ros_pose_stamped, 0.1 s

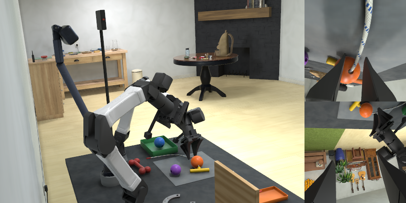R 271 -155 270, 63 43 -65, -58 81 -2, 74. L 398 72 30, 9 -57 -82, 97 22 -5, 33. Camera -27 -1391 704, 16 96 -24, 98 -18 -6
right_pose: {position: {x: 0.2712, y: -0.1553, z: 0.2696}, orientation: {x: -0.280, y: 0.864, z: 0.121, w: 0.402}}
right_gripper: {position: 0.0745}
left_pose: {position: {x: 0.3979, y: 0.0725, z: 0.0303}, orientation: {x: 0.588, y: 0.751, z: -0.205, w: 0.221}}
left_gripper: {position: 0.0330}

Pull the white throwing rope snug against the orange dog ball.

right_pose: {position: {x: 0.2712, y: -0.1553, z: 0.2698}, orientation: {x: -0.280, y: 0.863, z: 0.121, w: 0.402}}
left_pose: {position: {x: 0.3995, y: 0.0717, z: 0.0307}, orientation: {x: 0.588, y: 0.751, z: -0.205, w: 0.223}}
